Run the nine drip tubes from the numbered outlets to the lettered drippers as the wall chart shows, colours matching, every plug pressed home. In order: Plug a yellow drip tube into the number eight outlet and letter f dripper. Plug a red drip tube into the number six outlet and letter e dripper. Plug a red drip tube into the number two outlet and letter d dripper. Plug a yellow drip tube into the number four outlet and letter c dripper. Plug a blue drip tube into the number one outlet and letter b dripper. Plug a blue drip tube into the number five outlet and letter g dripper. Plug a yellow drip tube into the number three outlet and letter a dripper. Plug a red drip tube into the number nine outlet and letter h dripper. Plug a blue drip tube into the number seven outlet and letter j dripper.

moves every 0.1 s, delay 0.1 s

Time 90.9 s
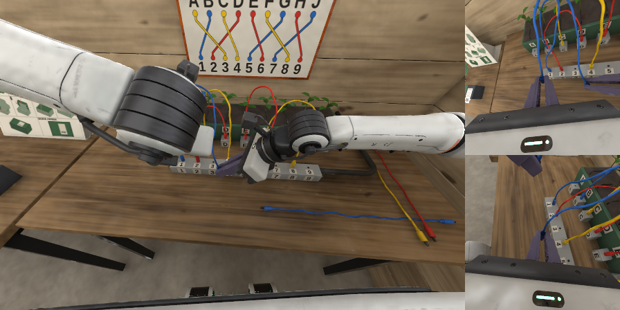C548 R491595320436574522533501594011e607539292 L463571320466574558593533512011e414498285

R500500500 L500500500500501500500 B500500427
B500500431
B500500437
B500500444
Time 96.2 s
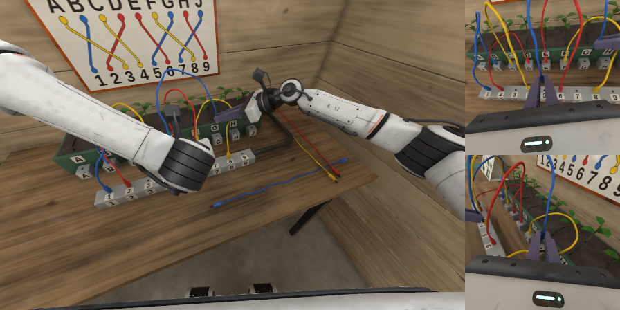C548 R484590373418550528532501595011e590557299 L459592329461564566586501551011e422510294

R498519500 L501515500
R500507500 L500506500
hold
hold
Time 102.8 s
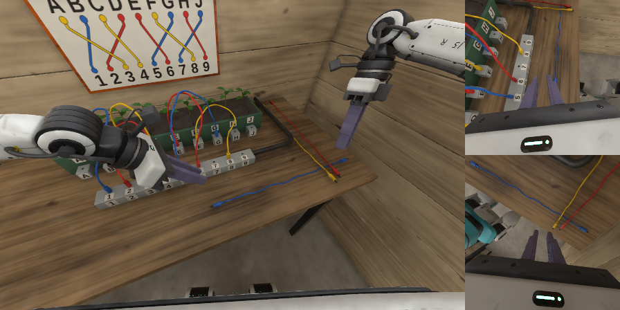C548 R581583331496593462577527557023e612522286 L479592311555580525555489417023e375525264

R513535496494508484500 L501502487506511496500
R511531496494508485500 L501502487506511496500
R508527497494508485500 L501502489506510496500
R506524498495508486500 L501503491506509497500
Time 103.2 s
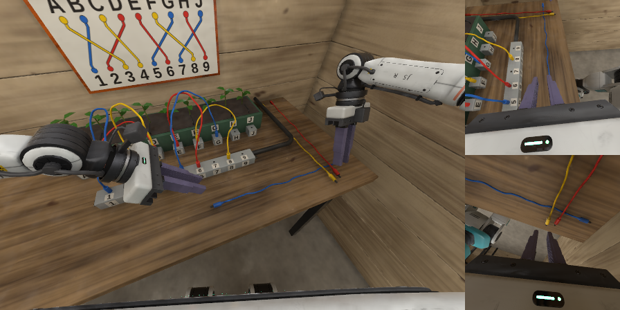C548 R586598329512587453589512545023e607527291 L480593305563574523539495408023e371529257

R504521499496507488500 L501504492505508498500
R502515500498504492500 L501504495503505499500
R501507500499502497500 L501503498501502499500
L500501499
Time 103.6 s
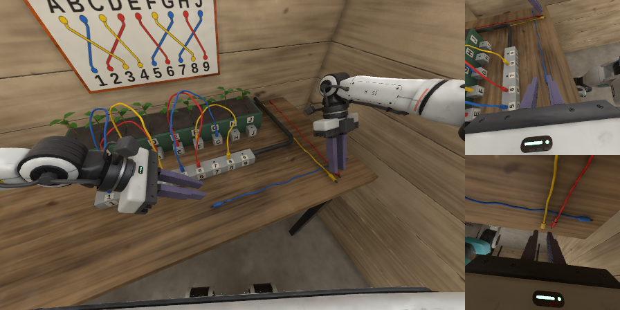C548 R588606328521582447593500536023e600532296 L480594303567571521530500405023e369532254

L500500500500500500500
hold
L500500500
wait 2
R499510499
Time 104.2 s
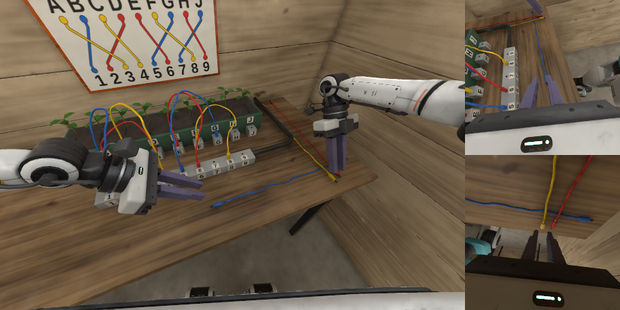C548 R588606328521582446593500536023e600533296 L480595303568570521530500404023e369532254

R499520498
R500522499
R500518500
R500510500
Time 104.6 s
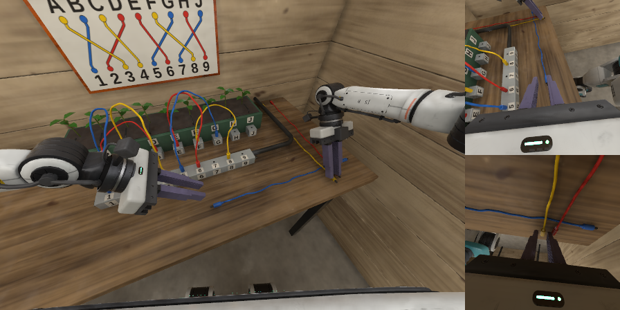C548 R588614328520582446593500536023e600536297 L480595302568571521530500405023e369532253

R500504500
R500502500501500500500
R500502500501500500477
hold
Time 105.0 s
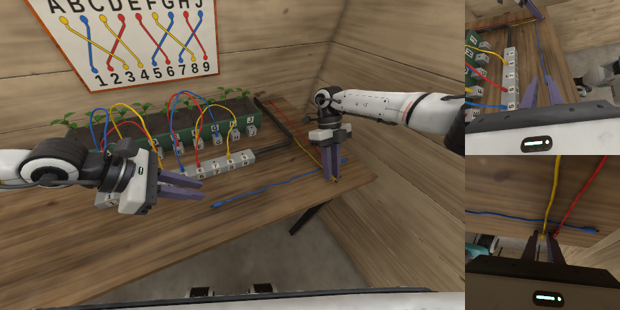C548 R588615328521582447593500536023e599537297 L480595303568570521530500405023e369532254

hold
hold
hold
hold
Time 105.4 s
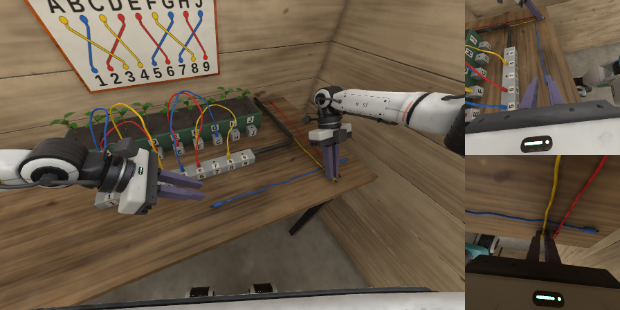C548 R588615328521582447593500536011e599537297 L480595303568570521530500405023e369532254

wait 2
R500492500
R500481500e503486497
R497469498503498502500
R494461495506495505500
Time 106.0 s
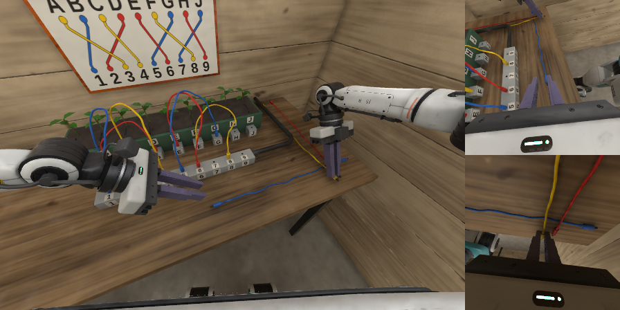C548 R587611328521582447593500536011e600534296 L480595302568571521530500405023e369532253

R491457493508492507500
R489455491510490509500e523469476
R488454491510490509500e521469474
R487454491510490509500
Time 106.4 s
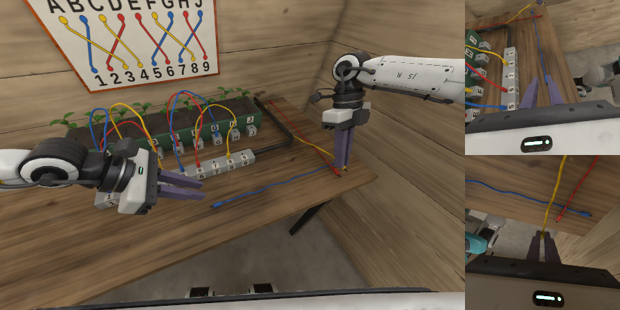C548 R584593325518590461588503547011e610522288 L480594302568570521530500404023e369532253

R487454491510489509500
R487454491510489509500
R487454491511490510500
R487454491511490510500
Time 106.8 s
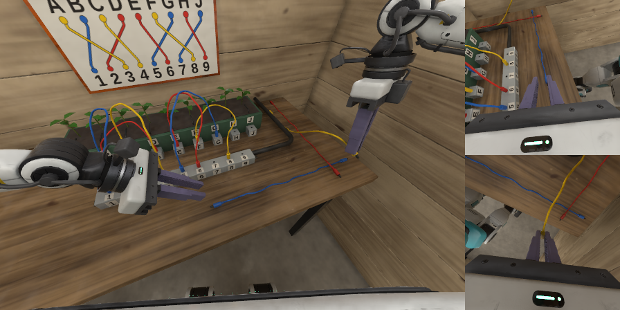C548 R578572321510597480578505562011e618514277 L480595303568570521530500404023e369532254

R486454492510489509500e507489483
R484455493509488509500e504488486
R482456493508488510500e502490490
R482457493507488510500e500491493
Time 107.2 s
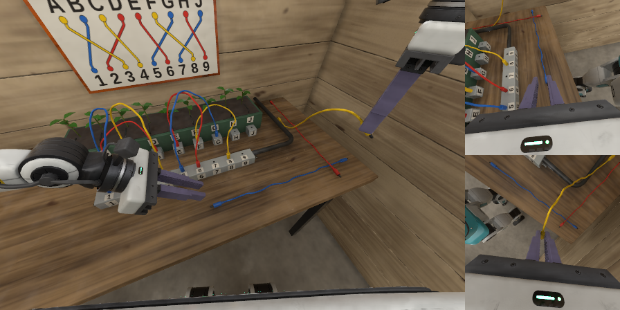C548 R572551317497600497566504575011e623509268 L480595303568570521530500404023e369532254

R481458495507487510500e498491495
R480459496507486510500
R479461496506486510500
R478462496505486509500
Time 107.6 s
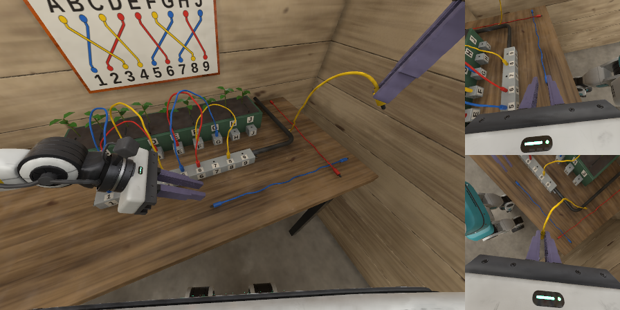C548 R563532315481598506548504588011e622505266 L480594303568571521530500405023e369532253

R477463496504485509500
R477464497504485509500
R477466498503485510500
R477467498503485510500e487488507
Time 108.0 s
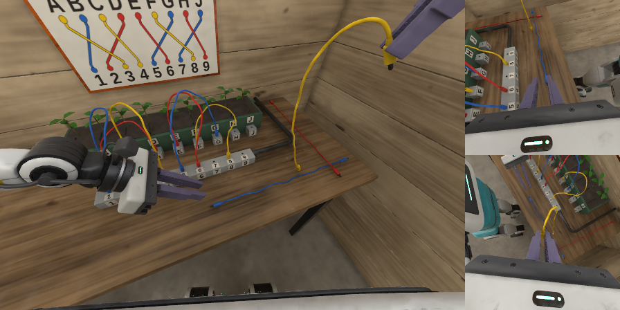C548 R553515313466594507527502596011e617500269 L480594303568570521530500405023e369532253

R478470498503486508500e487488506
R481473498502488507500
R485480498501491506500
R490486499501493504500
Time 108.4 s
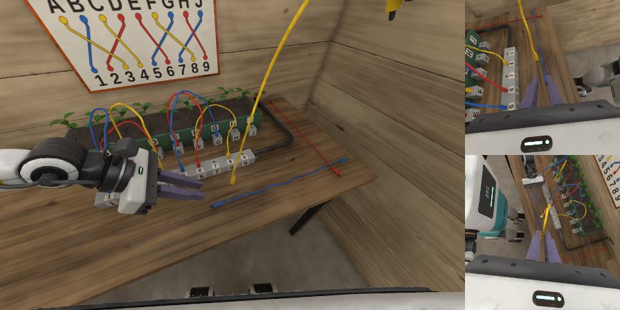C548 R544502312454589502505501600011e611496273 L480595303568570521530500405023e369532254

R495492500501496502500
hold
hold
hold
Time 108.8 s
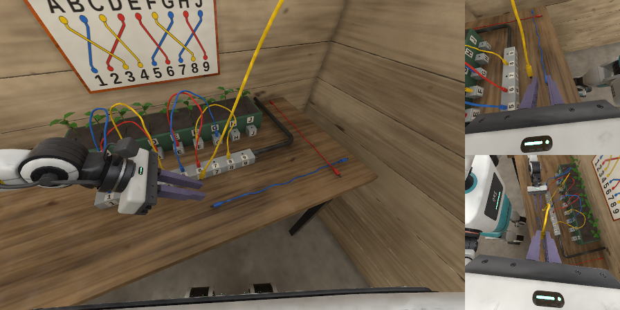C548 R541498312450587499498500600011e608494274 L480595303568570521530500405023e369532254

hold
hold
hold
hold
